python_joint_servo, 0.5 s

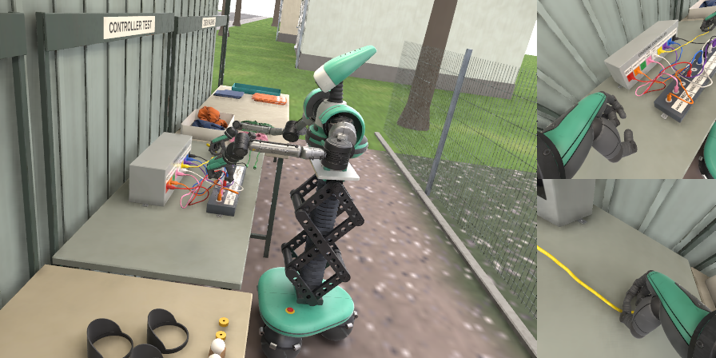R joints 23 42 1 61 60 -55 -17, 538 -504 817, 2 20 -98, 99 -12 0, 0, tips 17 41 106, 19 50 107, 7 45 62, -11 43 56, -22 42 51. L joints 78 80 -74 82 120 -66 -29, 487 406 1041, -16 -25 -95, -86 51 1, 12, tips 17 -28 106, 17 -66 108, 7 -44 74, -9 -40 66, -21 -39 60. Torso joints 314. Base. Camera 485 1888 1646, -11 -93 -36, -99 6 13
right.servo_j([0.399, 0.734, 0.020, 1.060, 1.050, -0.952, -0.290])
right.gripper.move(0.000)
right.move_thumb(0.017, 0.041, 0.106)
right.move_index(0.019, 0.050, 0.107)
right.move_middle(0.007, 0.045, 0.062)
right.move_ring(-0.011, 0.043, 0.056)
right.move_little(-0.022, 0.042, 0.051)
left.servo_j([1.355, 1.393, -1.285, 1.439, 2.090, -1.153, -0.511])
left.gripper.move(0.012)
left.move_thumb(0.017, -0.028, 0.106)
left.move_index(0.017, -0.066, 0.108)
left.move_middle(0.007, -0.044, 0.074)
left.move_ring(-0.009, -0.040, 0.066)
left.move_little(-0.021, -0.039, 0.060)
torso.move(0.314)
base.move(0.000, 0.000, 0.000)

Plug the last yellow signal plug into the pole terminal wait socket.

right.servo_j([0.385, 0.800, 0.050, 1.178, 1.053, -1.048, -0.204])
right.move_thumb(0.022, 0.065, 0.087)
right.move_index(0.025, 0.028, 0.087)
right.move_ring(-0.011, 0.044, 0.056)
right.move_little(-0.022, 0.042, 0.050)
left.move_index(0.018, -0.066, 0.107)
left.move_middle(0.007, -0.044, 0.075)
